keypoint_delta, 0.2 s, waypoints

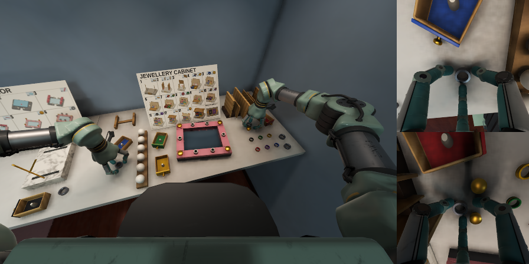R 304 564 530, -1 100 6, -28 5 -96, 41, tips 0 -28 147, 25 15 147, -24 14 147. L -371 565 275, 0 100 0, 82 0 58, 41, tips 0 27 147, 25 -15 146, -25 -15 146. Base. Head 0 50. Camera 1380, 0 77 64, 100 0 0

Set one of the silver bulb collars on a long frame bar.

R500501500496501492502500510t500506500i495497500m505497500 L500502500493500496506500506t500495500i496502500m504503500 B500500500 E499500
